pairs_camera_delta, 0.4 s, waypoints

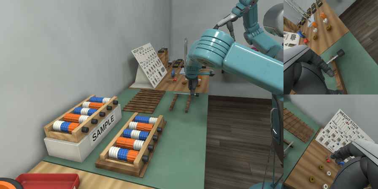R 455 -310 1036, 7 92 37, -88 -12 46, 96, tips 15 -12 123, 21 106 124, 4 106 125. L 270 -4 985, 3 92 38, -17 38 -91, 19, tips 15 -23 124, 15 -71 125, 6 -43 74. Base. Camera 447, -7 -93 -37

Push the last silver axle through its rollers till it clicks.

R: position x=+0 y=+0 z=+0 rotation rx=-0.1 ry=+0.0 rz=+0.0 | L: position x=+55 y=-32 z=+73 rotation rx=-0.5 ry=+0.4 rz=-2.0 grip=+1 thumb thumb_x=+1 thumb_y=-1 thumb_z=+0 index index_x=+0 index_y=+0 index_z=+0 middle middle_x=+0 middle_y=+0 middle_z=+0
